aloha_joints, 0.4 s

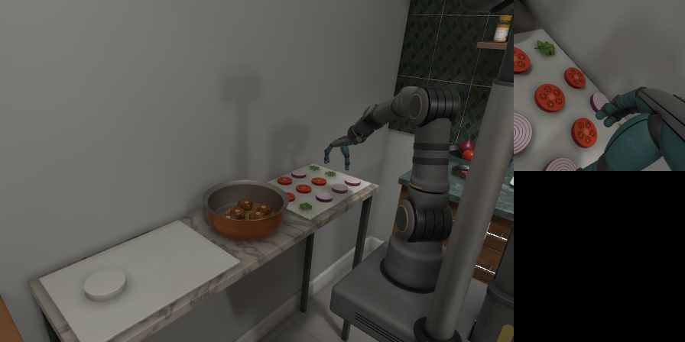R joints 45 7 4 109 37 41 -65, 438 -226 120, 1 0 -100, 100 0 1, 69, tips 12 -2 105, 18 80 106, 3 80 105. Torso joints 452. Base. Camera -161 810 586, 63 -67 -40, -72 -70 2
[0.788, 0.119, 0.071, 1.896, 0.647, 0.710, -1.127, 0.86, 0.012, -0.002, 0.105, 0.018, 0.080, 0.106, 0.003, 0.080, 0.105, 0.452, 0.000, 0.000, 0.000]

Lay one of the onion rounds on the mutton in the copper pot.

[0.787, 0.117, 0.071, 1.898, 0.647, 0.710, -1.127, 0.86, 0.012, -0.002, 0.105, 0.018, 0.080, 0.105, 0.003, 0.081, 0.105, 0.452, -0.005, -0.090, 0.000]
